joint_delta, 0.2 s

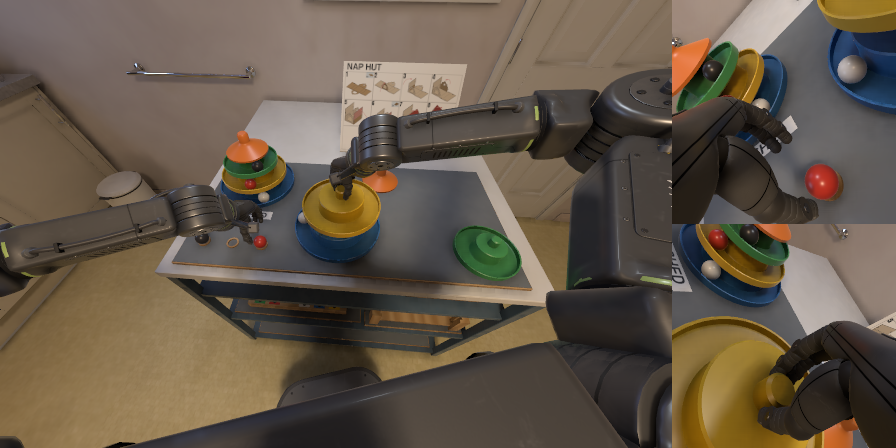R joints 109 44 -112 118 63 -58 69, 517 -108 150, 0 0 -100, 96 27 0, 23, tips 13 20 104, 20 56 106, 6 55 105, -9 35 48, -18 35 43. L joints 85 49 -97 121 47 -65 68, 496 119 80, 0 0 -100, -97 26 0, 53, tips 13 -6 105, 20 -72 106, 6 -71 105, -9 -33 56, -18 -33 50. Torso joints 682. Base. Head -11 52. Camera 128 -14 526, 61 -12 -78, -20 -98 0

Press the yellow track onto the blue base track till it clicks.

R487484500497486503514485t502519494i498489497m500491497r500500500l500500500 L500500500501500500500501t500500500i500500500m500500500r500500500l500500500 B500500500
